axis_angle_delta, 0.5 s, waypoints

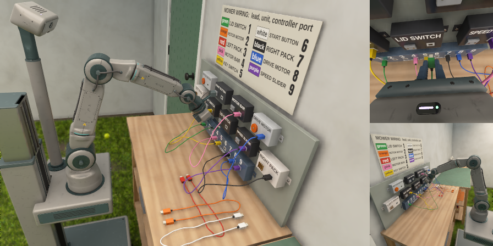R 652 -20 1020, 66 0 -75, 1 -100 1, 17. Base. Camera 197 -908 1562, 29 83 -48, 95 -29 7

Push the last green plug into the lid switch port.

position: 1.2 -0.1 -0.3; rotation: 0.08 -0.87 -0.49 0.4; gripper: 0.0
